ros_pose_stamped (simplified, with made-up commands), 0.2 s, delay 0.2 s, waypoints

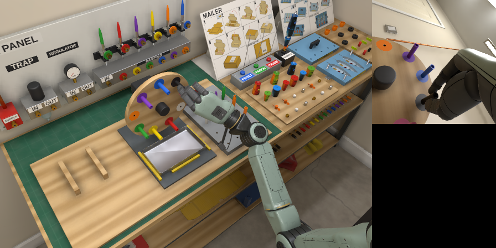R 211 -658 1060, 26 -96 3, 68 21 70, 3, tips 17 40 148, 22 69 150, 8 54 76, -13 51 68. Base. Camera 517 27 1732, -28 -61 -74, -92 39 3
pose: {position: {x: 0.2110, y: -0.6579, z: 1.0600}, orientation: {x: 0.602, y: 0.352, z: -0.185, w: 0.692}}
gripper: {position: 0.0031}
thumb: {thumb_x: 0.0173, thumb_y: 0.0396, thumb_z: 0.1484}
index: {index_x: 0.0220, index_y: 0.0692, index_z: 0.1503}
middle: {middle_x: 0.0085, middle_y: 0.0544, middle_z: 0.0765}
ring: {ring_x: -0.0133, ring_y: 0.0513, ring_z: 0.0676}
base: {forward: 0.0000, left: 0.0000, turn_left: 0.000}

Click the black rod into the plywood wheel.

pose: {position: {x: 0.2105, y: -0.6587, z: 1.0606}, orientation: {x: 0.601, y: 0.353, z: -0.184, w: 0.694}}
gripper: {position: 0.0156}
thumb: {thumb_x: 0.0193, thumb_y: 0.0315, thumb_z: 0.1489}
index: {index_x: 0.0209, index_y: 0.0786, index_z: 0.1498}
middle: {middle_x: 0.0085, middle_y: 0.0544, middle_z: 0.0815}
ring: {ring_x: -0.0133, ring_y: 0.0493, ring_z: 0.0746}
base: {forward: -0.0002, left: 0.0000, turn_left: 0.001}
